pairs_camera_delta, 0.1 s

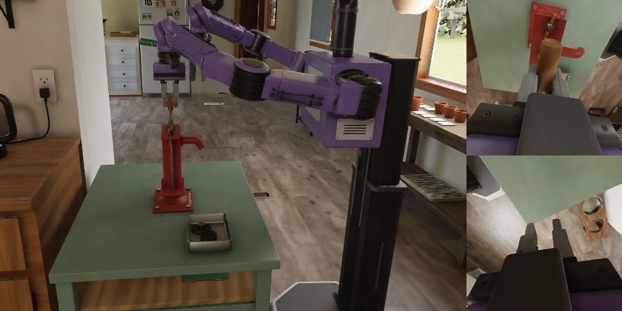R -125 -280 1494, -2 94 33, -99 -7 14, 26. L -195 -164 1288, -3 94 34, 99 -2 13, 23. Base. Camera 616, 2 -94 -33

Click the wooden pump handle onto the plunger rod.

R: position x=-1 y=+0 z=+0 rotation rx=+0.1 ry=+0.0 rz=+0.0 | L: position x=+0 y=+10 z=+4 rotation rx=-0.1 ry=+0.0 rz=+0.0 grip=-10 | base forward=+0 left=+0 turn_left=+0.0
